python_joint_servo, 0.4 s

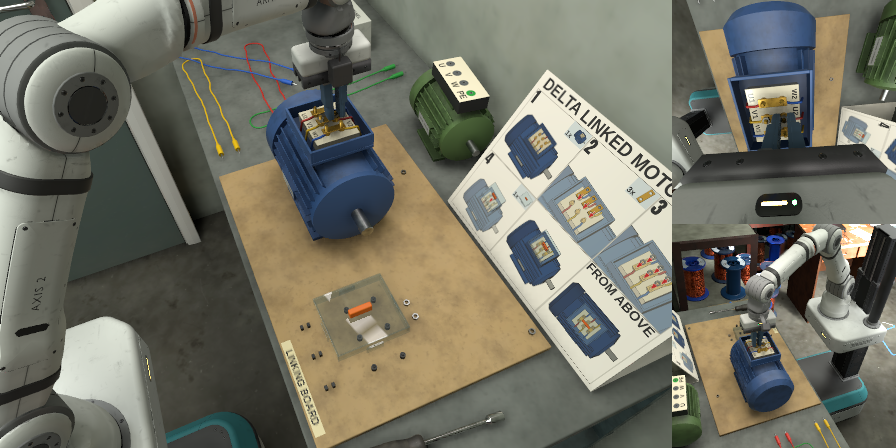R joints -29 32 71 0 77 -60, 601 299 240, 0 1 -100, 100 -2 0, 9. Torso joints 402. Base. Camera 374 -309 754, 21 59 -78, 92 -39 -5
arm.servo_j([-0.502, 0.565, 1.231, 0.008, 1.335, -1.056])
arm.gripper.move(0.009)
torso.move(0.402)
base.move(0.000, 0.000, 0.000)

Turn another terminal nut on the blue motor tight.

arm.servo_j([-0.501, 0.564, 1.235, 0.007, 1.333, -0.119])
arm.gripper.move(0.000)
